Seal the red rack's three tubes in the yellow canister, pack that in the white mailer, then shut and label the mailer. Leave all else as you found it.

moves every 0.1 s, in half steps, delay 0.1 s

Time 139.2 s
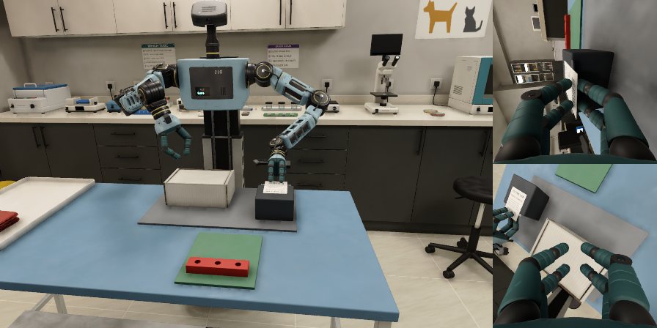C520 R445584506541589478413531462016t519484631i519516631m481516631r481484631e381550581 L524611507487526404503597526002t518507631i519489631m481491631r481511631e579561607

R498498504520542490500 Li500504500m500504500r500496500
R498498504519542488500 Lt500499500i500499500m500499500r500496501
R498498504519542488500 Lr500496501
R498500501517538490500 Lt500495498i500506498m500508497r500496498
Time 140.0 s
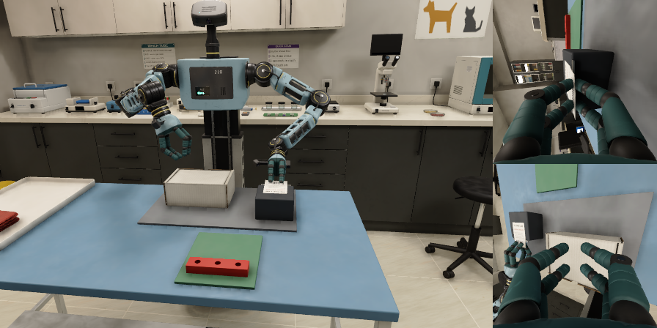C520 R445584506541588478410543507016t519484631i519516631m481516631r481484631e382552582 L524611507487526404504597526000t518505631i519492631m481493632r481506631e579560607

Li500515493r500487493
hold
R498500501
L499490508
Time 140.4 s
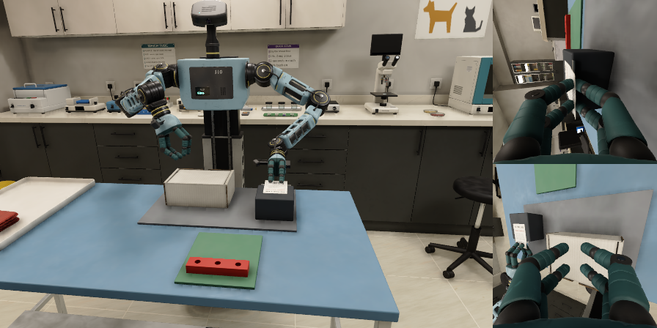C520 R445584506541588478411544509016t519484631i519516631m481516631r481484631e382552582 L524611507487526404504597525000t518504631i519492631m481493631r481505630e579561607

L500470517
L502440519503500500500
L502408516507500500500
R499496506 L484392509512500499500
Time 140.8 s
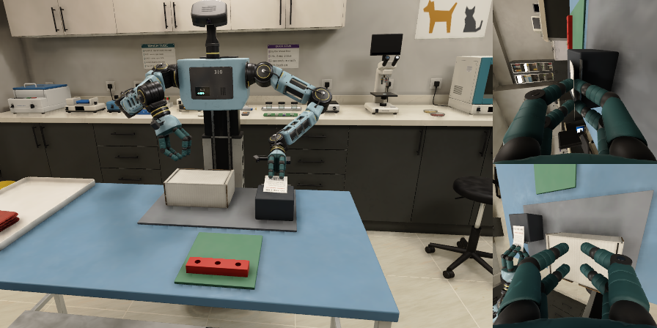C520 R445584506541588478411544509016t519484631i519516631m481516631r481484631e382552582 L524608508487527404503596526000t518504630i519492631m481494631r481505630e580558608

L452396506516500498500
L418420511518502497500
L390450520516502498500e468530451
L375472527513502498500e450554440
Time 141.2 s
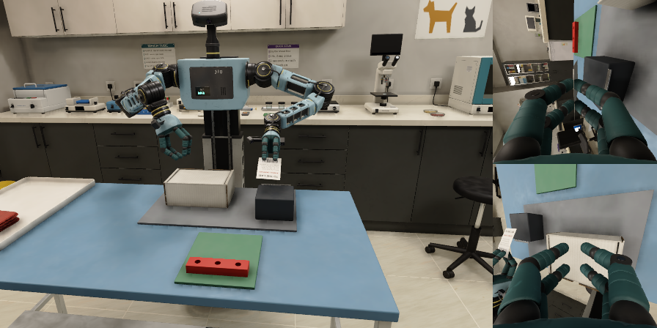C520 R445584506541588478411544509016t519484631i519516631m481516631r481484631e382552582 L516590510488535407504594535000t518504630i519492631m481494631r481505630e583551606

L366486531512502499500e432568433
L363490531510500497500e420572430
L363492531510500497500e407570430
L363492531509500498500e397564433
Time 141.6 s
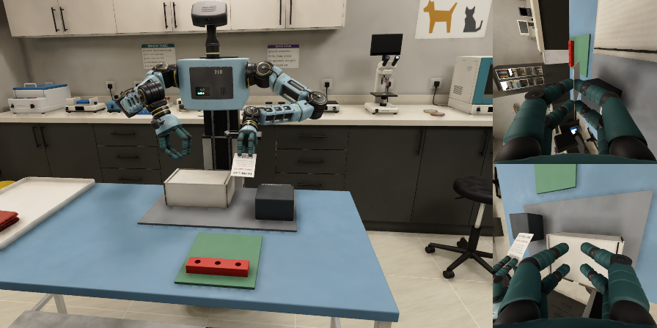C520 R445584506541588478411544509016t519484631i519516631m481516631r481484631e382552582 L495588514488541410505591541000t518504630i519492631m481494631r481505630e573561596

L364492532510502500500
L366494531510502500500
L366494531510502500500
L382504526509500498500
